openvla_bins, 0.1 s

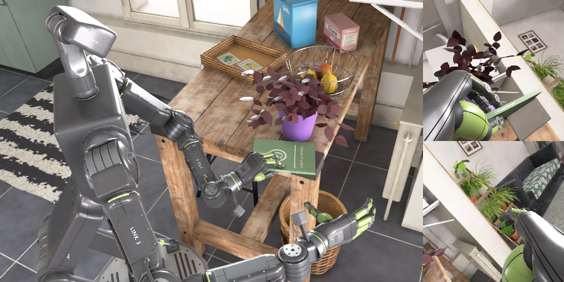R 318 154 1046, 20 -47 86, 96 -7 -26, 96, tips 15 -27 114, 21 121 114, 4 121 116, -12 122 112, -29 119 91. L 208 80 1297, 85 -1 52, -28 84 47, 3, tips 15 -36 123, 23 -55 125, 3 -53 124, -10 -41 58, -21 -40 52. Camera 949, -10 -75 -66

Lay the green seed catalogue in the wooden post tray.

128 128 128 128 128 128 255 128 128 128 128 128 128 128 128 128 128 128 128 128 128 128 126 125 123 125 138 130 0 128 128 128 128 128 128 128 127 128 128 128 128 128 127 127
